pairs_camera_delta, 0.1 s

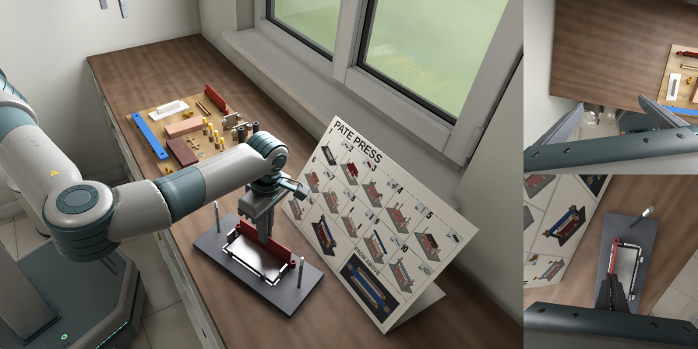R 7 149 906, 0 74 68, -63 52 -57, 3. L -558 -623 1415, 0 74 68, 76 44 -48, 128. Base. Camera 795, 0 -73 -68

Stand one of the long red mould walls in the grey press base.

R: position x=+0 y=+0 z=+0 rotation rx=+0.0 ry=-0.1 rz=+0.1 grip=+21 | L: position x=+0 y=+0 z=+0 rotation rx=+0.0 ry=+0.1 rz=-0.1
